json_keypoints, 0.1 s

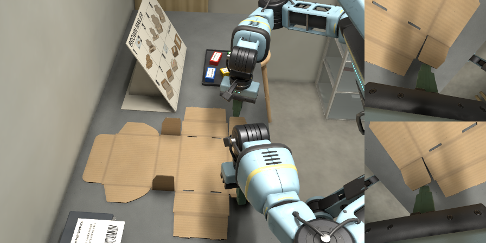R 435 -176 62, -1 -6 -100, 97 -26 1, 0. L 433 167 61, 0 4 -100, -97 -25 -1, 0. Base. Camera 544 815 901, 5 -74 -67, -100 -7 1
{"right": {"points": [436.2, -169.4, 181.9, 425.6, -173.7, 62.1, 444.9, -178.8, 62.2]}, "left": {"points": [433.2, 162.2, 181.4, 423.0, 164.7, 61.4, 442.4, 169.7, 61.5]}, "base": [0.0, 0.0, 0.000]}

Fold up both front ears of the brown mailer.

{"right": {"points": [437.3, -146.2, 191.0, 426.8, -148.7, 71.1, 446.1, -153.8, 71.2]}, "left": {"points": [433.0, 139.0, 190.4, 422.8, 139.8, 70.4, 442.2, 144.8, 70.5]}, "base": [-0.1, 0.0, 0.000]}
